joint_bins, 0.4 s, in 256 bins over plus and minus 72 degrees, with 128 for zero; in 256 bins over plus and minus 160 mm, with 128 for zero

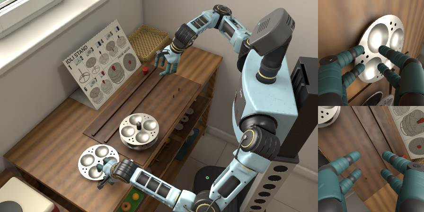R joints 90 66 -75 131 -103 91 -65, 449 -215 246, 43 -1 -90, 57 -78 28, 36, tips 19 -26 131, 19 26 131, -19 26 131, -19 -26 131. L joints 29 35 -27 85 -128 59 -15, 622 232 38, 55 -33 -77, 66 -40 64, 23, tips 18 20 131, 19 -19 130, -19 -19 131, -19 20 131. Torso joints 685. Base. Camera 304 780 1127, 11 -65 -75, -99 -16 0

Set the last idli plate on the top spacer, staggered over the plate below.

128 128 128 128 128 128 128 81 128 128 128 128 128 128 128 128 128 128 128 128 119 141 136 131 151 130 103 55 128 128 128 128 128 128 128 129 128 128 128 128 128 128 128 128
